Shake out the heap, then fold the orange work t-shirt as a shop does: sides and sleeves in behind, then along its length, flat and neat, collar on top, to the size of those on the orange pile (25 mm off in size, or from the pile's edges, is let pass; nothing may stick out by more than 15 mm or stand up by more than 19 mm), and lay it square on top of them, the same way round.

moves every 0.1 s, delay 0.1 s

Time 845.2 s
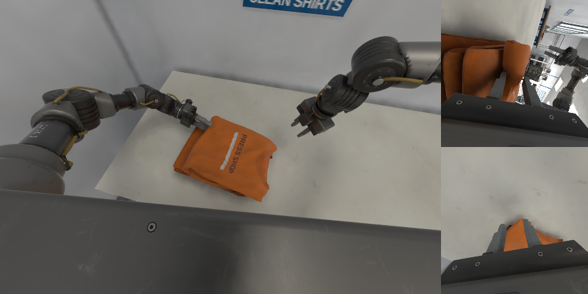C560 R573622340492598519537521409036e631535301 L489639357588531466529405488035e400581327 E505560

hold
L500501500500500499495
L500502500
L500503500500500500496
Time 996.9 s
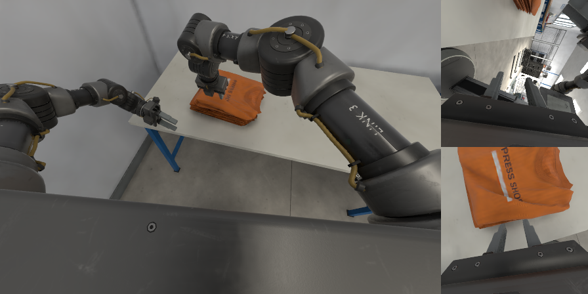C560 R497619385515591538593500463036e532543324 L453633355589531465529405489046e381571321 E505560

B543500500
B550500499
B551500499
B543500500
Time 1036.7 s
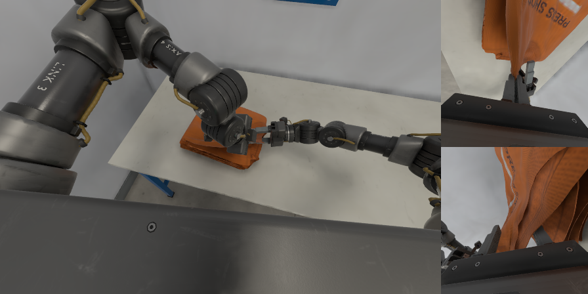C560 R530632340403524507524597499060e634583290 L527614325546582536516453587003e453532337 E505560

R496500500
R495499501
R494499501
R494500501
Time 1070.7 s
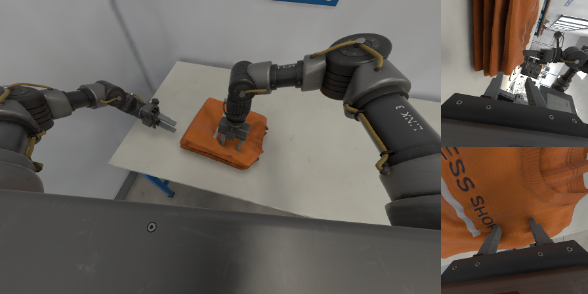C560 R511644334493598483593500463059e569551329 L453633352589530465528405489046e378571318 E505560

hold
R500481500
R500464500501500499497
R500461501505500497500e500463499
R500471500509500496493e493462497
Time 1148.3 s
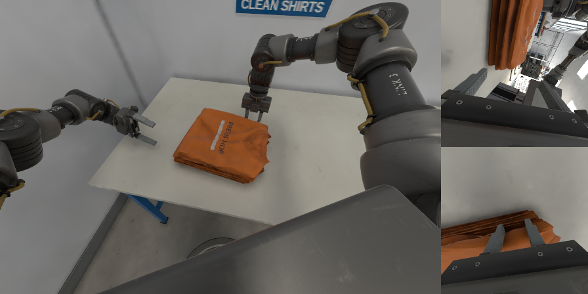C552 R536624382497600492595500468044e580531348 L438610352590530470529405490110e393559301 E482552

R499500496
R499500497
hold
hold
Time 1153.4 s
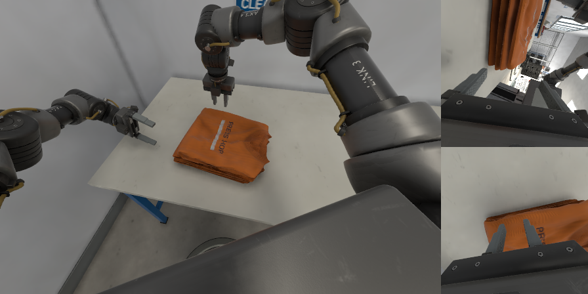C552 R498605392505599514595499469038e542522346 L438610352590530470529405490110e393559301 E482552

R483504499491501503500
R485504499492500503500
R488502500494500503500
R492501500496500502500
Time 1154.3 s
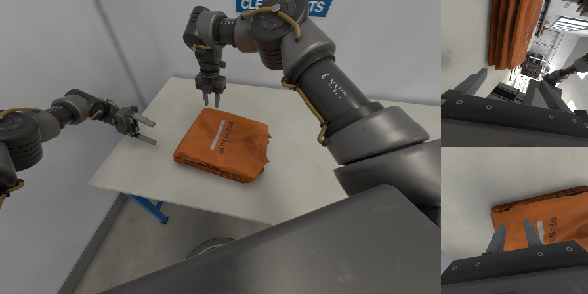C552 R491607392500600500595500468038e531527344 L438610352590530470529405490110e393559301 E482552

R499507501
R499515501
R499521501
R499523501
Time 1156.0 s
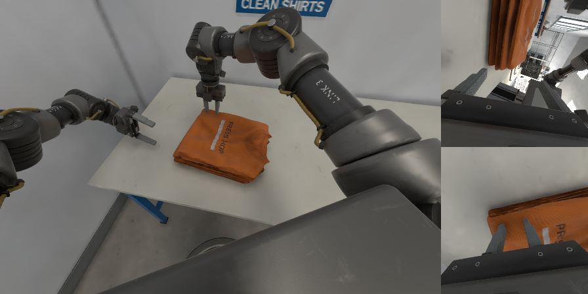C552 R492613392500600500595500468038e534530346 L438610352590530470529405490110e393559301 E482552

R535491487
R540497485
R541499485
R540499485
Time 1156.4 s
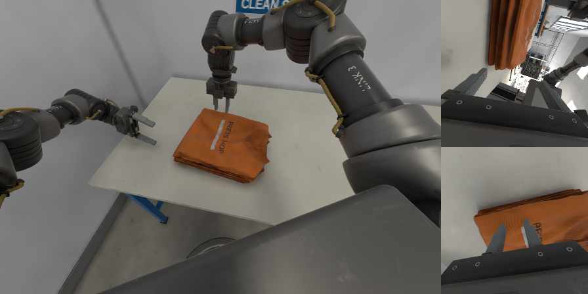C552 R506609386500600501595500468038e554524348 L438610352590530470529405490110e393559301 E482552

R540500484
R540502484
R538505486
R525511491
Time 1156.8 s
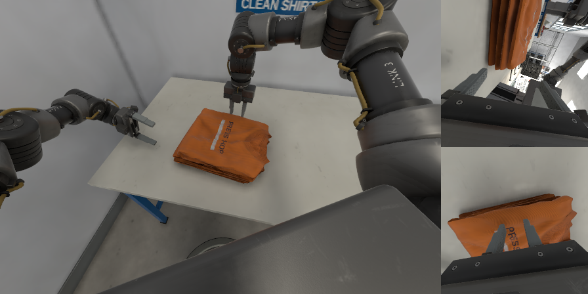C552 R522610380500600501595500468038e573523347 L438610352590530470529405490110e393559301 E482552

R510518496
R500520499
R498517500
R499512500
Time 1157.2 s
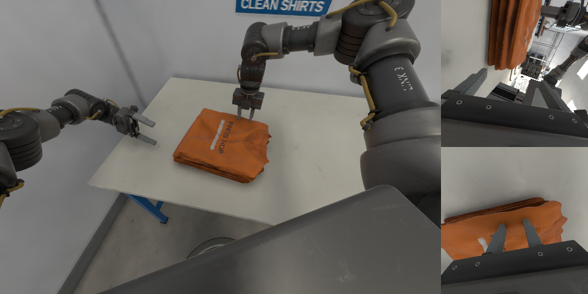C552 R527617378500600500595500468038e576528348 L438610352590530470529405490110e393559301 E482552

R501509500
hold
R500502500
hold
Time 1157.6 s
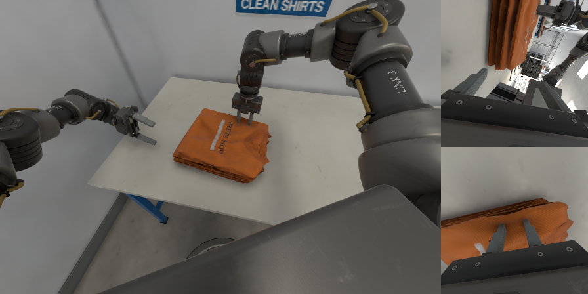C552 R527620379500600500595500468038e575529349 L438610352590530470529405490110e392559301 E482552

R499499499
R500491499
R500482500e500487497
R500477500e500484496
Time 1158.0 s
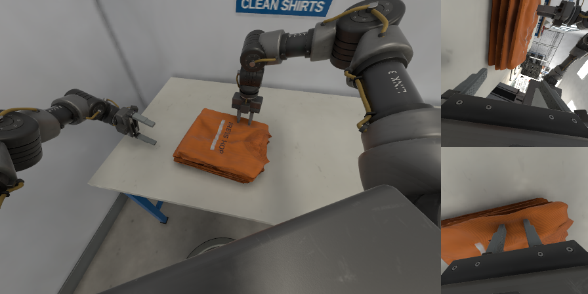C552 R526618378500600500595500468038e576527348 L438610352590530470529405490110e393559301 E482552

R500477499e499484496
R500482500
R500488500
R500494500
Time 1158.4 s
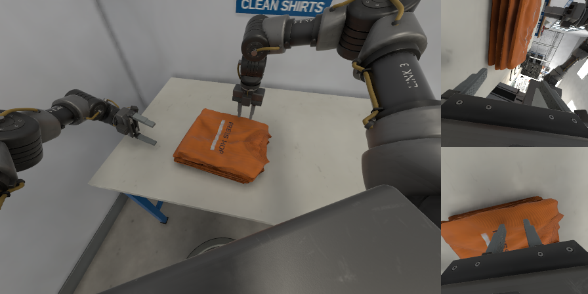C552 R526610379500600500595500468038e576522347 L438610352590530470529405490110e393559301 E482552

hold
hold
hold
R498499502501500499507
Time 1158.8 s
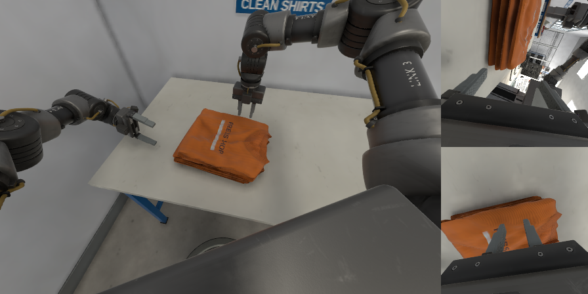C552 R526609379500600500595500468038e576522346 L438610352590530470529405490110e393559301 E482552

R495498505504500499519
R491496508507500498500
R488495510509500497531
R485493513511500496500
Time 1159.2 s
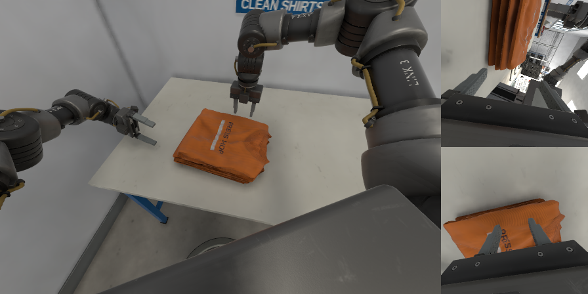C552 R523607381503600508595500468071e572521347 L438610352590530470529405490110e393559301 E482552

R484493515513500496520e477489498
R483492515513500496500e475488497
R484492514513500496516
R485492514512500496500
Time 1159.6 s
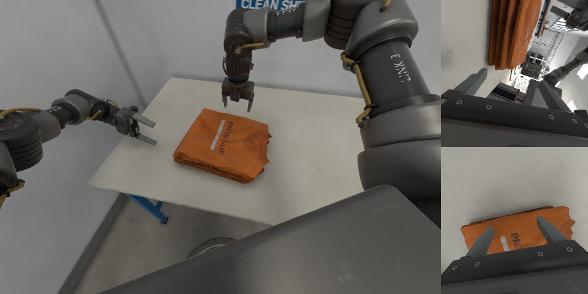C552 R517604388509596526595500468104e562517346 L438610352590530470529405490110e393559301 E482552

R487494512511500496506
R490496509508500497500
R493497506506500498500
R497498504
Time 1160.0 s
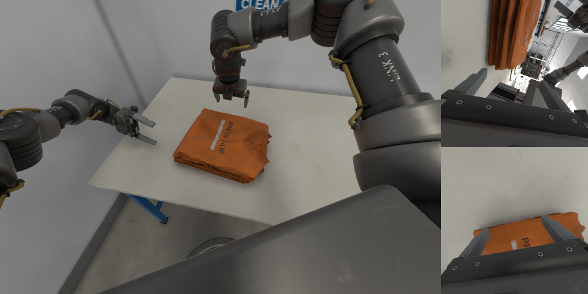C552 R512602392513592537595500468110e555516345 L438610352590530470529405490110e393559301 E482552

hold
hold
R500500499
hold
hold
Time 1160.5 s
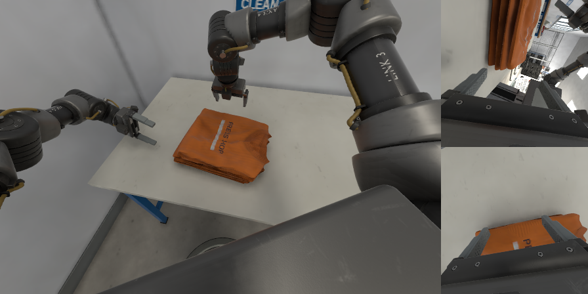C552 R512602392513592538595500468110e555516345 L438610352590530470529405490110e393559301 E482552

R499499496
R498499492
R497499487
R495499483e497489495
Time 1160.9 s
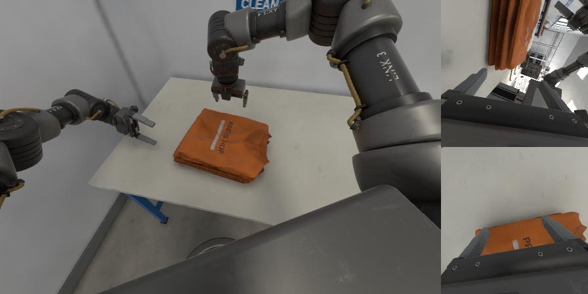C552 R511602390513592538595500468110e555515345 L438610352590530470529405490110e393559301 E482552

R494498478501500500500e494485493
R494497475e494486493
R494498476e496491495
R495498480
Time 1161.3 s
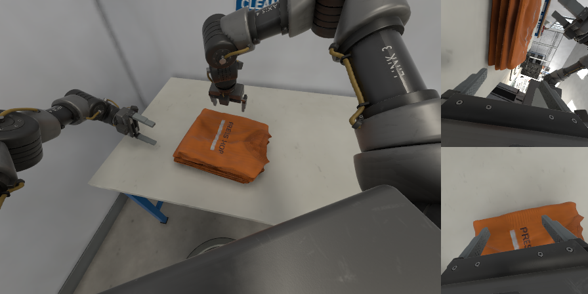C552 R509601381513591539595500468110e552510343 L438610352590530470529405490110e393559301 E482552

R496499485
R498500490
R499500494
hold
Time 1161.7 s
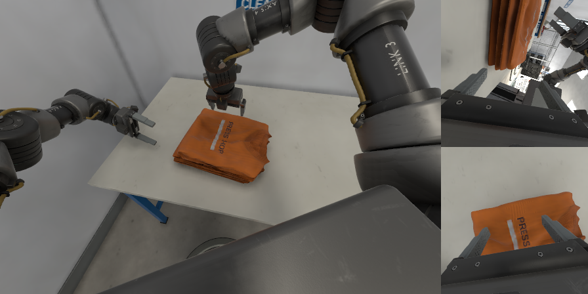C552 R508601375513591539595500468110e551509342 L438610352590530470529405490110e393559301 E482552

hold
hold
R499500496e499496498
R498499492e496492496
R496498487500499500500e493488493
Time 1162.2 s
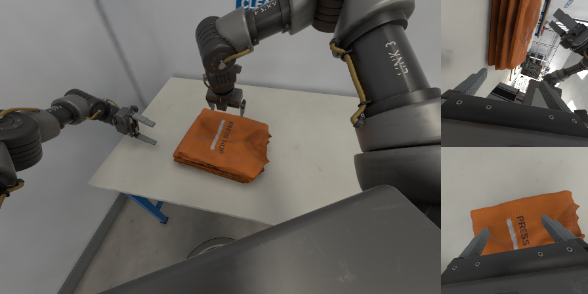C552 R507601374513591539595500468110e550507341 L438610352590530470529405490110e393559301 E482552

R495498483e492489493
R495498478e492492494
R494498476e492493495
R494498477
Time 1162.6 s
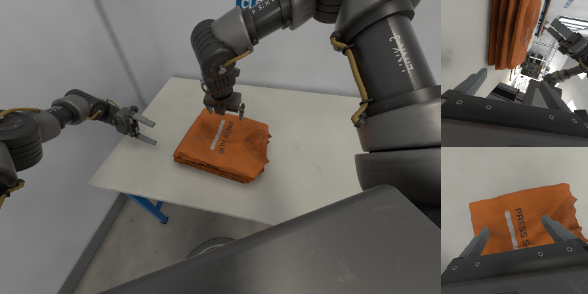C552 R505600367513591539595500469110e547504338 L438610352590530470529405490110e393559301 E482552

R495499479
R496499484
R497499489
hold
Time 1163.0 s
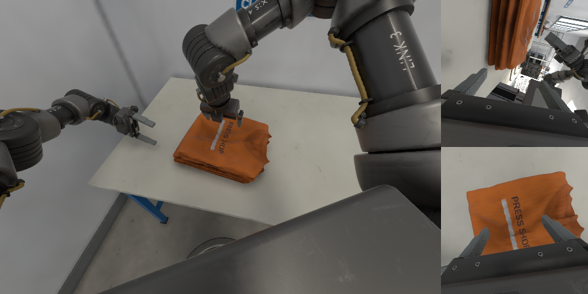C552 R503600359513591539595500469110e544502337 L438610352590530470529405490110e393559301 E482552

R500500498
hold
hold
R499500497
R498500493
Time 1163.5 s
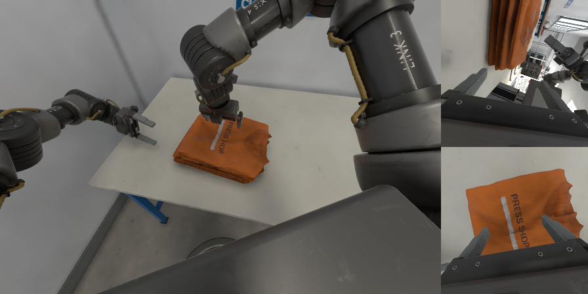C552 R503599358513591539595500469110e544502337 L438610352590530470529405490110e393559301 E482552

R497500489
R496499486e491491492
R496499482499500500500e487486487
R495499480e486488488
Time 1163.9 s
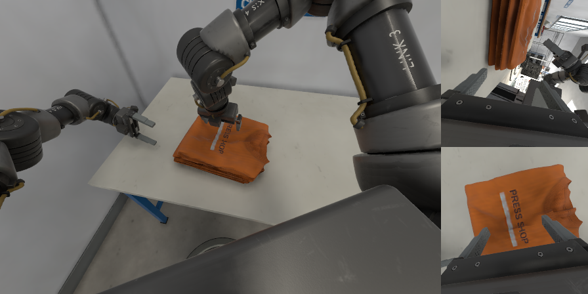C552 R502599353513591539595500469110e540499334 L438610352590530470529405491110e393559301 E482552

R494500478
R494501479
R496500481
R496500484
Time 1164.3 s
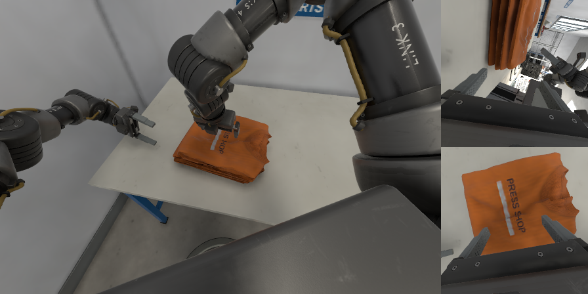C552 R499600345513592538595500468110e535497331 L438610352590530470529405490110e393559301 E482552

R497499487
R498500491
hold
hold
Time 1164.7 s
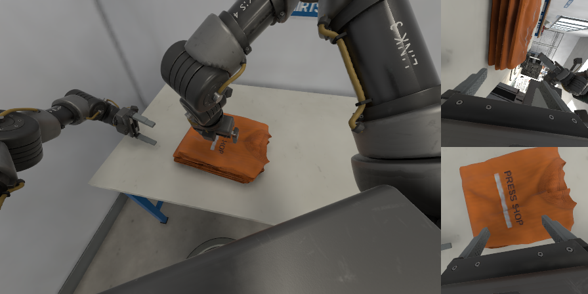C552 R498599340513592538595500469110e533497330 L438610352590530470529405490110e393559301 E482552

R500500500
R500500499500501500500
hold
hold
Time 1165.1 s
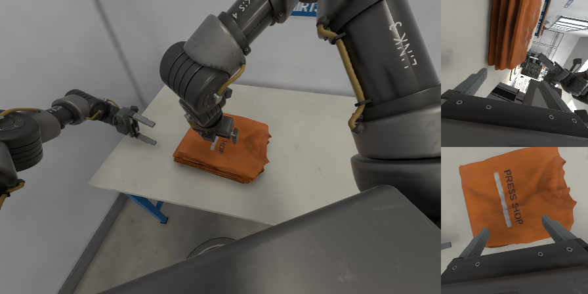C552 R498600340513592538595500468110e532497330 L438610352590530470529405490110e393559301 E482552

R499499497
R498500492
R496500486
R495500481
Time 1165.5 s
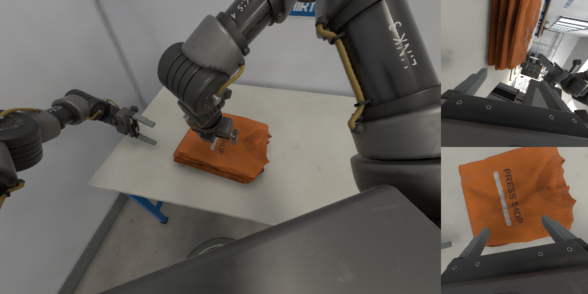C552 R498600338513592538595500468110e530496329 L438610352590530470529405490110e393559301 E482552

R494499477
R493500474
R494500475e482495486
R494500478
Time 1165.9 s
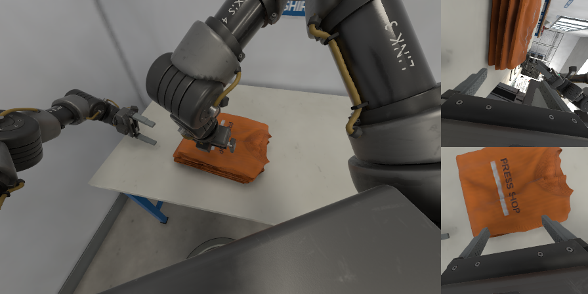C552 R495600328513591538595500468110e524495324 L438610352590530470529405490110e393559301 E482552

R496500484
R497500489500499500500
R499500495
R500500498
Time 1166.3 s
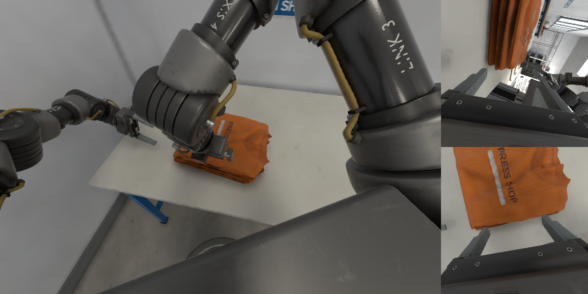C552 R493599322513591539595500468110e520494321 L438610352590530470529405490110e393559301 E482552

hold
hold
R503501500498500500492
R507503500496500501475
R512506501493500503500
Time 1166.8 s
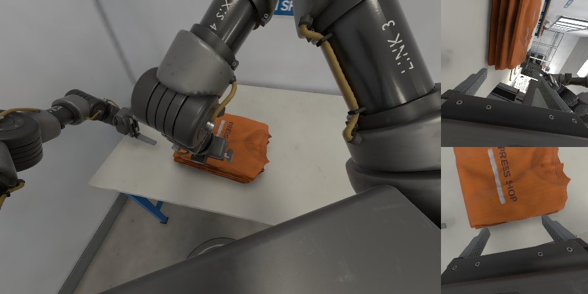C552 R494600322513592537595500469097e522494323 L438610352590530470529405490110e393559301 E482552

R516507501491501504473
R520509501489501504500
R522510500487500504470
R523510501487500504500
